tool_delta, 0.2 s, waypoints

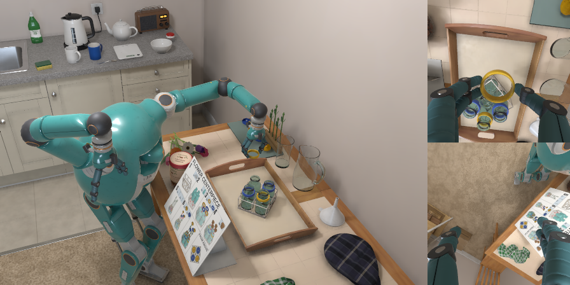R -319 949 1050, 0 100 0, 46 0 89, 126, tips 0 -75 146, 12 74 147, -12 74 147. L 222 1251 1623, -3 100 -1, 91 3 40, 52, tips 0 34 145, 12 -35 146, -12 -35 147. Base. Camera 1454, 1 59 80, 100 -2 0

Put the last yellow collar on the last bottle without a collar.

R500500500500500500500 L456486518500500514485t500491498i500506499m500508499
